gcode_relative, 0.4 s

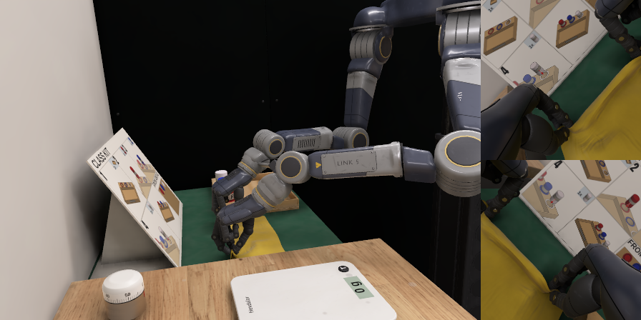R 599 -2 22, 17 0 -99, 96 24 16, 0, tips 15 33 124, 24 45 124, 7 46 124, -10 43 56, -22 41 51. L 604 169 23, 17 -1 -99, -94 28 -16, 0, tips 14 -40 123, 24 -48 125, 6 -56 123, -10 -43 56, -22 -41 51. Base. Camera 681 945 422, -14 -96 -24, -99 16 -7

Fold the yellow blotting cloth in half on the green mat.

T1 G91 G1 X6.0 Y-0.2 Z3.1 A0.0 B0.0 C0.0 S27.4
T1 M100 (thumb) -2.2 -23.3 4.9
T1 M100 (index) 2.3 27.2 3.4
T1 M100 (middle) 1.2 27.8 3.2
T1 M100 (ring) 0.1 -2.4 5.1
T1 M100 (little) 0.5 -2.3 4.3
T2 G91 G1 X6.6 Y-0.4 Z2.2 A0.0 B0.0 C0.0 S29.0
T2 M100 (thumb) -1.3 26.1 5.6
T2 M100 (index) 2.8 -26.5 4.1
T2 M100 (middle) 0.1 -13.8 3.4
T2 M100 (ring) 0.1 2.4 5.0
T2 M100 (little) -0.4 2.3 5.3
